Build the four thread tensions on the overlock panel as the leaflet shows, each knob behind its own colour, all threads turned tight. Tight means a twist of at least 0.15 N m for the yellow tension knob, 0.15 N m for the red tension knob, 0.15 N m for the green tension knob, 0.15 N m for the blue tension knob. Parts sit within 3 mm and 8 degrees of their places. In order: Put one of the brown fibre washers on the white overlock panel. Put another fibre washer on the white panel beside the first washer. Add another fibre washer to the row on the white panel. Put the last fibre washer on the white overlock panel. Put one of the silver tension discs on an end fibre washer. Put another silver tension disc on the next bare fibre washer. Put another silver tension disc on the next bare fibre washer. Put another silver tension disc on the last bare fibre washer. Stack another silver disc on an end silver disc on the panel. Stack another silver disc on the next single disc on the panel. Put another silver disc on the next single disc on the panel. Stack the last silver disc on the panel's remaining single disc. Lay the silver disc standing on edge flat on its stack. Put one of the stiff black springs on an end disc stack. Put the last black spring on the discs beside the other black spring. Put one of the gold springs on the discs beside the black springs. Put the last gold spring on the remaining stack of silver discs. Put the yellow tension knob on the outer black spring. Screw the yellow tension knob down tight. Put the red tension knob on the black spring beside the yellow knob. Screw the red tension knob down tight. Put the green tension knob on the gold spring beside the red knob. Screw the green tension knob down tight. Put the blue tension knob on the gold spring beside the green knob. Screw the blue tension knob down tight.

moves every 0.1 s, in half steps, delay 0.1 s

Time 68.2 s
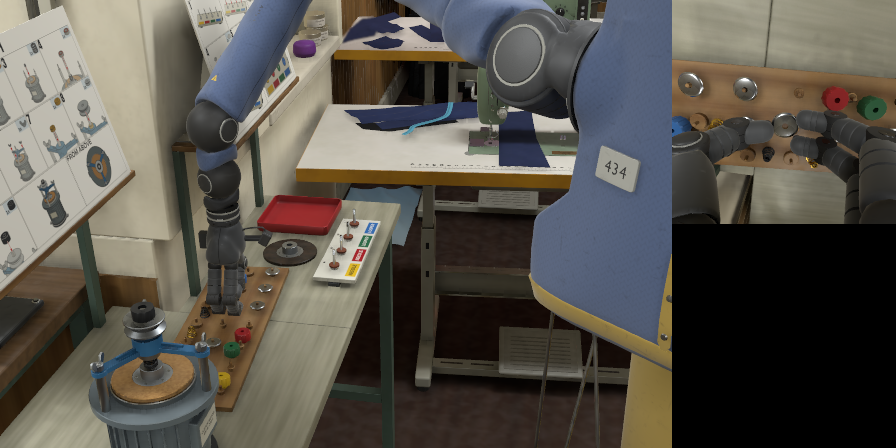C526 R446722621500600501489501401019t500478659i515521661m485518659e499549669

R590484566499488499500i500496498m500498499e549438505
R582482576500486500500
R575480583500486500500
R572480586499486499500
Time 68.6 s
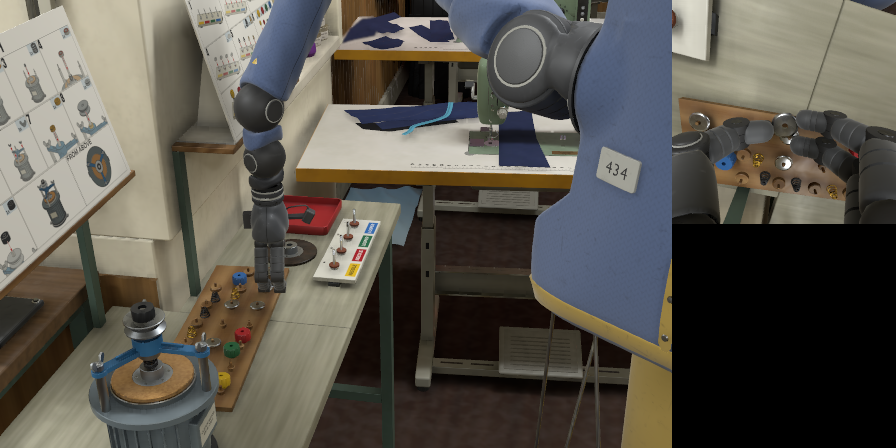C526 R462719634500600501498501400019t500478659i515521661m485518659e507539669

R570482586499488499500
R567482583500488500500
R561482577500490500500
R553486566500494500500
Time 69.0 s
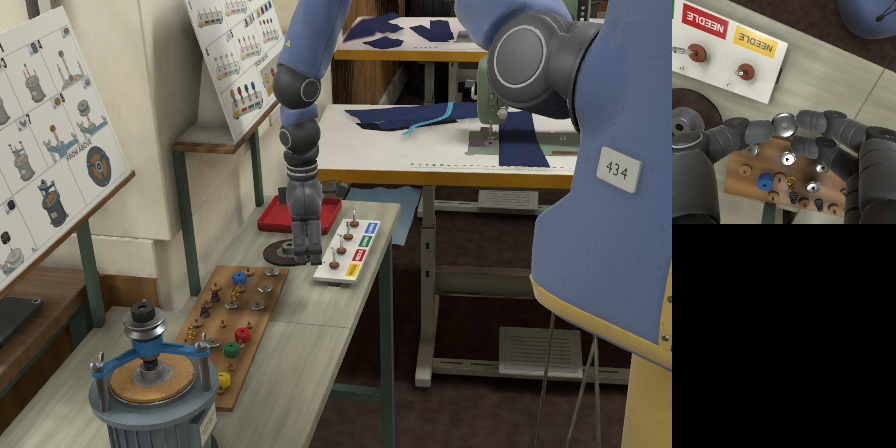C526 R478716653500600500508500400019t500478659i515521661m485518659e517527668

R543492553500496500500e520492506
R528502534500496500500e508506509
R517512517e494518508
R508510506501500499500
